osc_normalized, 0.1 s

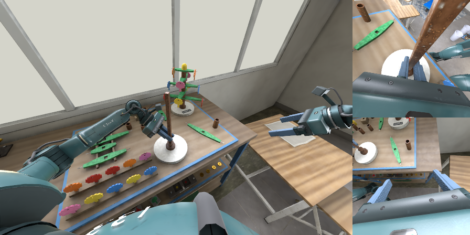R 516 -304 209, 42 51 -75, 78 -63 1, 110. L 460 119 107, -6 -78 -63, -100 8 0, 13. Base. Camera 112 18 525, 75 16 -64, 21 -98 0

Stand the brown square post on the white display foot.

[0.000, 0.000, 0.000, 0.000, 0.000, 0.000, -1.00, -0.003, 0.000, -0.033, 0.000, 0.000, 0.000, 1.00, 0.000, 0.000, 0.000]
